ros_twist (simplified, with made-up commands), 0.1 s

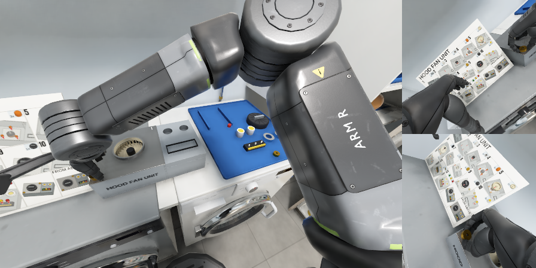R 417 159 108, -1 0 -100, 80 59 -1, 17, tips 14 31 124, 24 64 125, 7 62 125, -10 41 57, -22 41 52. L 331 422 204, 0 0 -100, -100 9 0, 96, tips 15 12 123, 21 -106 124, 4 -106 125, -13 -107 122, -28 -104 102. Base. Head -20 35. Camera 143 -27 443, 69 -28 -67, -34 -94 5

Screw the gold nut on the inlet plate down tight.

right_twist: {linear: {x: 0.000, y: 0.000, z: 0.000}, angular: {x: 0.02, y: -0.05, z: -1.92}}
right_gripper: {position: 0.002}
right_thumb: {thumb_x: 0.000, thumb_y: 0.000, thumb_z: 0.000}
right_index: {index_x: 0.000, index_y: 0.000, index_z: 0.000}
right_middle: {middle_x: 0.000, middle_y: 0.000, middle_z: 0.000}
right_ring: {ring_x: 0.000, ring_y: 0.000, ring_z: 0.000}
right_little: {little_x: 0.000, little_y: 0.000, little_z: 0.000}
left_twist: {linear: {x: 0.000, y: -0.003, z: 0.001}, angular: {x: 0.00, y: 0.00, z: 0.00}}
left_gripper: {position: 0.096}
left_thumb: {thumb_x: 0.000, thumb_y: 0.000, thumb_z: 0.000}
left_index: {index_x: 0.000, index_y: 0.000, index_z: 0.000}
left_middle: {middle_x: 0.000, middle_y: 0.000, middle_z: 0.000}
left_ring: {ring_x: 0.000, ring_y: 0.000, ring_z: 0.000}
left_little: {little_x: 0.000, little_y: 0.000, little_z: 0.000}
cmd_vel: {linear: {x: 0.000, y: 0.000}, angular: {z: 0.00}}
head: {pan: 0.00, tilt: 0.00}
